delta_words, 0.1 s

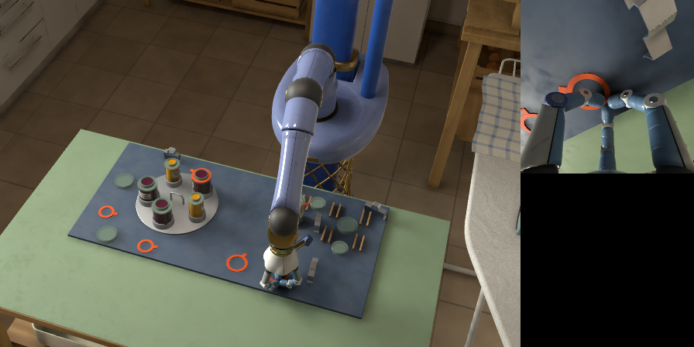R 94 1527 1086, 1 100 0, 14 0 -99, 5, tips 0 -13 133, 8 5 133, -8 5 133. Base. Camera 1537, 2 72 70, 100 -3 0

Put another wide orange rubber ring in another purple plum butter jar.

R up 3 close 5t500504497i497496496m503497496 B500500500
